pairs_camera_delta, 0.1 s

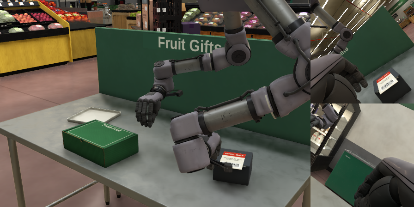R -22 75 1300, -14 96 -23, -45 -27 -85, 0, tips 15 41 125, 21 51 126, 5 50 126, -11 51 122, -29 52 109. L 166 160 995, 20 62 76, -29 78 -56, 31, tips 15 -24 124, 23 -70 125, 5 -70 125, -13 -70 122, -33 -71 109. Base. Camera 1423, -2 -95 -31

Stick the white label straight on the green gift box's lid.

R: position x=+0 y=+0 z=+0 rotation rx=+0.0 ry=+0.0 rz=+0.1 thumb thumb_x=+1 thumb_y=+4 thumb_z=-1 index index_x=+0 index_y=-4 index_z=-1 middle middle_x=+0 middle_y=-1 middle_z=-1 ring ring_x=+0 ring_y=+0 ring_z=+0 little little_x=+0 little_y=+0 little_z=+0 | L: position x=+31 y=-2 z=-8 rotation rx=-0.1 ry=+0.5 rz=-1.2 grip=+1 thumb thumb_x=+0 thumb_y=+1 thumb_z=+0 index index_x=+0 index_y=+0 index_z=+0 middle middle_x=+0 middle_y=+0 middle_z=+0 ring ring_x=+0 ring_y=+0 ring_z=+0 little little_x=+0 little_y=+0 little_z=+0 | base forward=+0 left=+0 turn_left=+0.0
